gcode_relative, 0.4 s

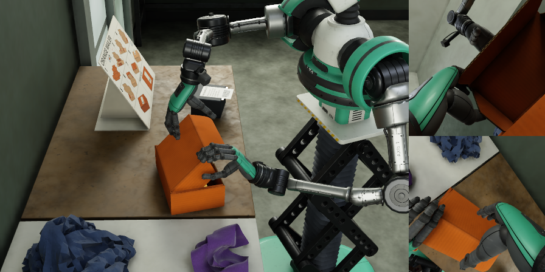R 470 11 216, -42 4 -91, 90 -7 -42, 96, tips 15 -12 123, 21 104 125, 4 106 126, -13 106 121, -27 101 104. L 476 116 152, 99 -7 -14, -12 26 -96, 48, tips 14 -15 124, 21 -80 125, 4 -77 125, -13 -73 122, -27 -75 109. Base. Camera 853 1193 1011, -27 -78 -56, -94 33 1

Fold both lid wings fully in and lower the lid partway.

T1 G91 G1 X-3.9 Y0.4 Z-27.6 A-0.1 B-2.6 C0.0 S96.0
T2 G91 G1 X0.3 Y2.2 Z0.9 A0.0 B0.0 C0.0 S54.7
T2 M100 (thumb) 0.2 3.8 0.0
T2 M100 (index) 0.0 -3.1 0.0
T2 M100 (middle) 0.0 -5.1 0.0
T2 M100 (ring) 0.0 -9.0 0.0
T2 M100 (little) -0.1 -6.7 0.2
